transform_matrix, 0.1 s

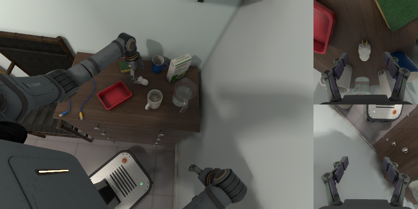R 382 -209 132, 0 0 -100, 0 100 0, 88. L 520 377 70, 12 -18 -98, 87 50 1, 88. Camera 233 -20 797, 31 24 -92, 76 -65 9
right matrix: -1.000 0.000 -0.003 0.382 0.000 1.000 -0.001 -0.209 0.003 -0.001 -1.000 0.132; gripper: 0.088
left matrix: -0.482 0.868 0.121 0.520 0.849 0.496 -0.182 0.377 -0.218 0.015 -0.976 0.070; gripper: 0.088

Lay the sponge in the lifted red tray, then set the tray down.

right matrix: -1.000 0.000 -0.001 0.382 0.000 1.000 -0.001 -0.209 0.001 -0.001 -1.000 0.132
left matrix: -0.563 0.793 0.234 0.511 0.756 0.608 -0.243 0.406 -0.335 0.040 -0.941 0.075
